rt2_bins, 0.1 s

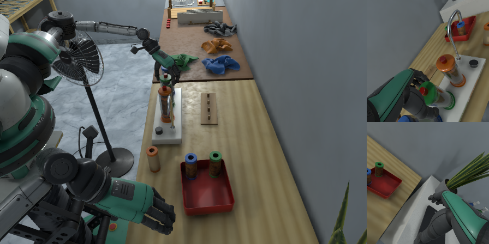R 421 -251 303, 0 0 -100, 100 0 0, 96, tips 15 -12 123, 21 106 124, 4 106 125, -13 107 122, -28 104 102. L 423 478 182, -2 1 -100, -89 46 2, 69, tips 15 -5 125, 21 -88 126, 4 -88 126, -13 -89 122, -26 -87 110. Base. Camera 532 -521 806, -3 75 -66, 100 0 -4

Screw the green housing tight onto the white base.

0 128 128 128 128 128 128 0 128 128 128 128 128 128 128 128 128 128 128 128 128 128 128 128 128 128 128 128 158 73 128 128 128 128 128 128 128 128 128 128 128 128 128 128 128 128 128 128
